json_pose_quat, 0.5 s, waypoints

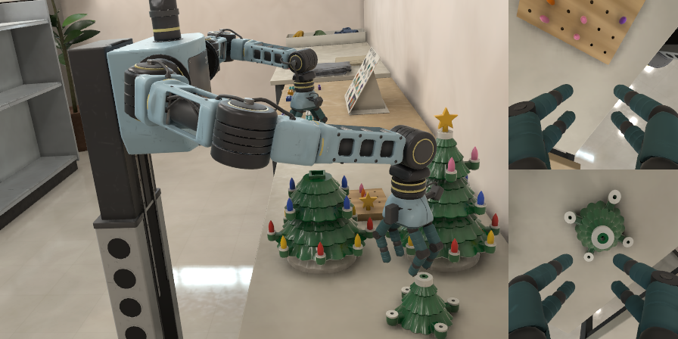R 534 -294 900, -1 0 -100, 66 -75 -1, 45, tips 19 -31 131, 19 30 131, -19 30 130, -19 -31 131. L 343 365 965, 0 0 -100, -86 -50 0, 45, tips 19 31 131, 19 -31 131, -19 -30 131, -19 30 131. Base. Camera 388 -1173 1406, -13 93 -33, 99 11 -9
{"right": {"position": [0.534, -0.294, 0.900], "rotation": [0.004, -0.937, -0.350, 0.006], "gripper": 0.045, "thumb": [0.019, -0.031, 0.131], "index": [0.019, 0.030, 0.131], "middle": [-0.019, 0.030, 0.130], "ring": [-0.019, -0.031, 0.131]}, "left": {"position": [0.343, 0.365, 0.965], "rotation": [0.002, -0.867, 0.498, 0.000], "gripper": 0.045, "thumb": [0.019, 0.031, 0.131], "index": [0.019, -0.031, 0.131], "middle": [-0.019, -0.030, 0.131], "ring": [-0.019, 0.030, 0.131]}, "base": [0.000, 0.000, 0.000]}

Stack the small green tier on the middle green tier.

{"right": {"position": [0.554, -0.294, 0.891], "rotation": [-0.001, -0.937, -0.350, 0.000]}, "left": {"position": [0.342, 0.365, 0.965], "gripper": 0.046, "ring": [-0.019, 0.030, 0.132]}, "base": [0.000, 0.000, 0.001]}
